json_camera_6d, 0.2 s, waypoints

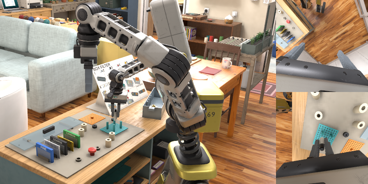R -117 116 1832, -5 94 35, -100 -8 5, 17. L -152 -33 1098, -5 93 35, 12 36 -93, 110. Base. Camera 878, 5 -93 -35
{"right": {"position": [-0.117, 0.116, 1.832], "rotation": [-0.076, 0.344, -0.936, -0.996, -0.075, 0.053], "gripper": 0.017}, "left": {"position": [-0.152, -0.033, 1.098], "rotation": [0.992, 0.003, 0.128, 0.118, 0.358, -0.926], "gripper": 0.110}, "base": [0.000, 0.000, 0.000]}

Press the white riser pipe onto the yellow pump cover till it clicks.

{"right": {"position": [-0.088, 0.097, 1.873], "rotation": [-0.077, 0.346, -0.935, -0.996, -0.073, 0.055], "gripper": 0.000}, "left": {"position": [-0.152, -0.033, 1.098], "rotation": [0.992, 0.004, 0.128, 0.118, 0.357, -0.926], "gripper": 0.110}, "base": [0.000, 0.000, 0.000]}
